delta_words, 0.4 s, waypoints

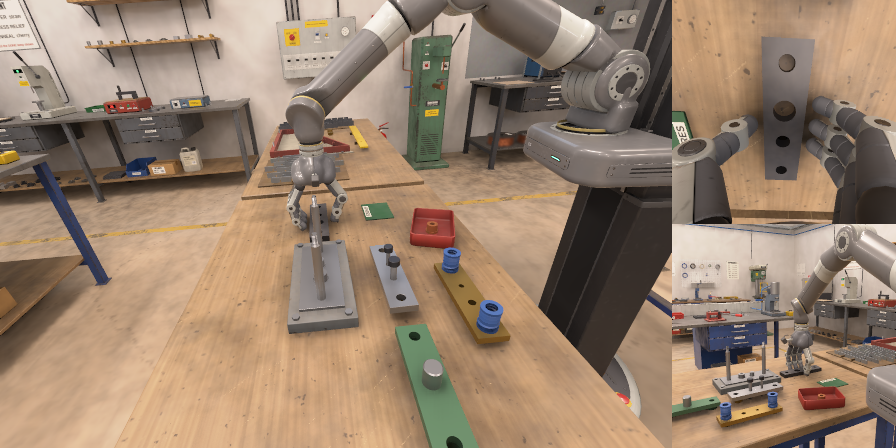R -74 387 753, 0 100 0, -100 0 -6, 64, tips 0 -45 176, 30 42 178, 0 42 178, -30 42 178. Camera 1261, -3 48 88, 100 7 0

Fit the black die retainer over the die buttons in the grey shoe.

R right 0 close 24t500512500i500488500m500488500r500488500
